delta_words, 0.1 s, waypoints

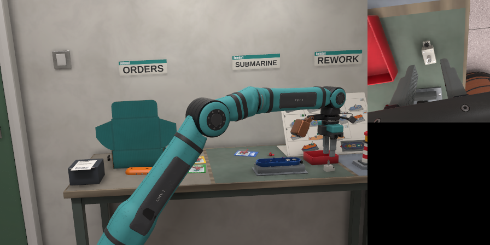R 568 431 1341, 0 100 0, 14 0 -99, 36. Base. Camera 1310, -1 20 98, 100 5 0

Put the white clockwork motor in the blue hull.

R left 1 down 26 near 1 tipaway 0 B500500500
